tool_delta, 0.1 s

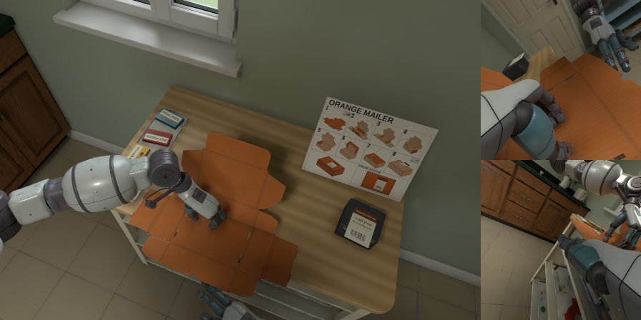R 33 1070 153, -17 98 14, -71 -22 67, 35, tips 73 128 91, 38 177 120, 9 189 127. L -61 980 434, 0 100 2, -95 0 32, 37, tips 20 -29 153, 29 -86 154, 6 -87 155. Base. Camera 1823, 5 82 57, 100 -6 0

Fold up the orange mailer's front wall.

R493509482502498503500i500500500m498501499 L502500514500501501501t501500500i500500500m500500500 B500500500
